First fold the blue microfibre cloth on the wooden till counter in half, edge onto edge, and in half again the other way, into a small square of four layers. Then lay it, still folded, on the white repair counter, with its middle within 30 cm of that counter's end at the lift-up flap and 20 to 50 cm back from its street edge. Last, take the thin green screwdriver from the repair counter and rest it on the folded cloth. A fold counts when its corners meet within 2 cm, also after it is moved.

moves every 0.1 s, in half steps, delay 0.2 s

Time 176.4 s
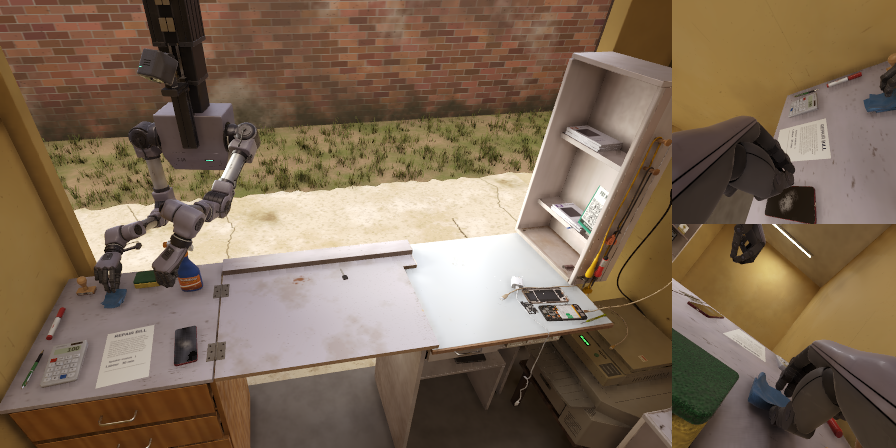C535 R296762516508582444512443418020t515529624i522565625m505564625r489540566l473538559e304752639 L370722482500600500569500573000t514457624i521447626m505449625r488459560l473461555e387705571

R499476498515486503500
R499468489522480506500t500498500i500502500m500502500
R497464483525476507500t500496500i500504500m500504500
R498468480524472510500 Li500504499
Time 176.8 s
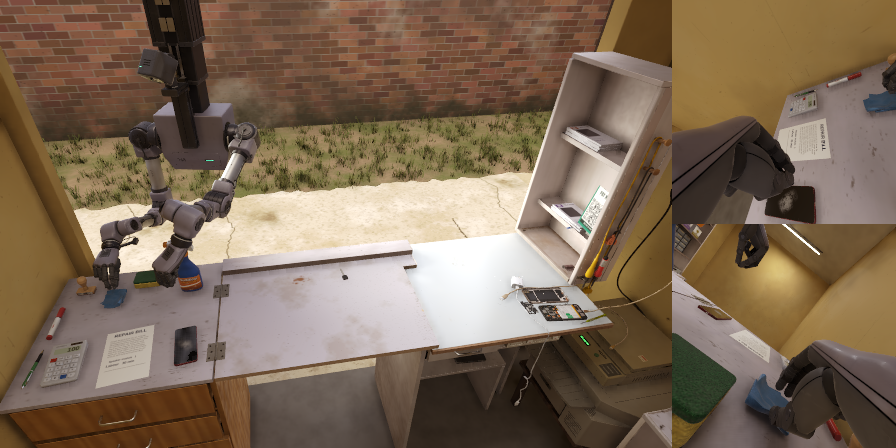C535 R295759517511587451519450416020t515529624i522565625m505564625r489540566l473538559e301752638 L370722482500600500569500573000t514457624i521447626m505449625r488459560l473461555e387705571

R500478475522468511500
R501486469520466512500
R500490468518466511500 Li500503499
R500492468516466512500
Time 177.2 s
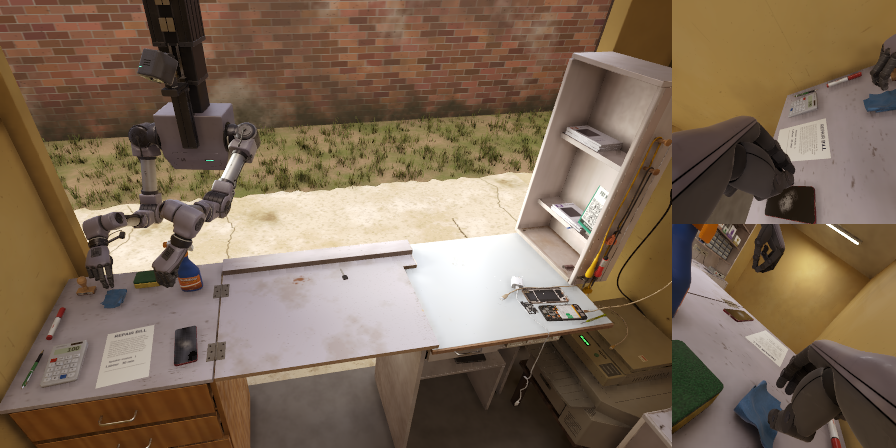C535 R295753513512595470543468415028t515525624i522569625m505568625r489540566l473538559e291747619 L370722482500600500569500573000t514457624i521448626m505449625r488459560l473461555e387705571

R500494468516466512500
R501494465516466512500
R501494465514466513500
R502494467514466513500
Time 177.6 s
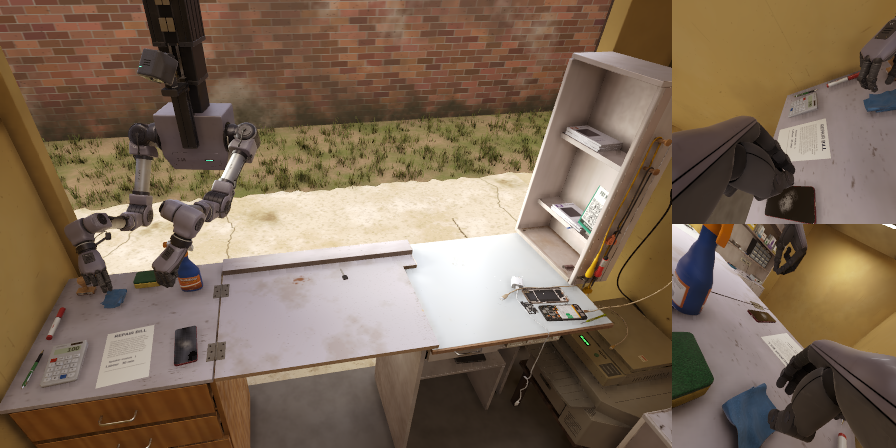C535 R295752506510598484565482426028t515525624i522569625m505568625r489540566l473538559e287739603 L370722482500600500569500573000t514457624i521448626m505449625r488459560l473461555e387705571

R502496467514468513500
R501496469514470513500
R501496477512476509500
R502496483508482507500
